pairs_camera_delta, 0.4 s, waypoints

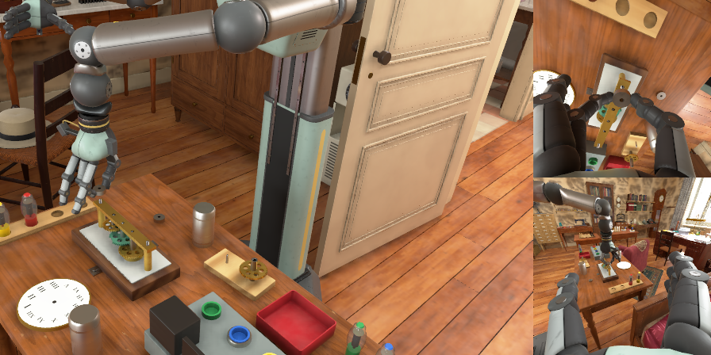R -577 -380 1332, 34 58 -74, -92 3 -39, 126, tips 0 -75 145, 23 74 147, 0 74 147, -23 74 147. L -365 20 1140, -11 84 53, 49 -42 76, 21, tips 0 20 144, 23 -78 145, 0 -19 146, -23 -87 141. Base. Camera 791, 10 -85 -52

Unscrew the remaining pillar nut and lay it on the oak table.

R: position x=+0 y=+0 z=+0 | L: position x=+14 y=-21 z=+36 rotation rx=-3.1 ry=+24.8 rz=+15.5 grip=-15 thumb thumb_x=+0 thumb_y=-16 thumb_z=-6 index index_x=+0 index_y=+0 index_z=+0 middle middle_x=+0 middle_y=+27 middle_z=-12 ring ring_x=+0 ring_y=-3 ring_z=-1 | base forward=+0 left=+0 turn_left=+0.0
